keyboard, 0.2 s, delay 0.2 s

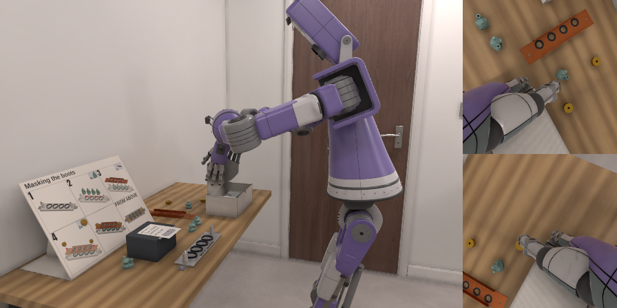R -32 289 1432, -52 45 -73, 1 85 52, 49, tips 69 87 87, 34 146 93, 6 157 98, -23 148 94. L -54 289 1373, 6 45 89, 32 -86 41, 49, tips 69 -88 86, 34 -146 93, 6 -157 97, -23 -149 92. Base. Camera 511, 0 19 98, 100 1 0

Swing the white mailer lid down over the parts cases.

R> x1 index 0 -1 0 ring 0 0 -1
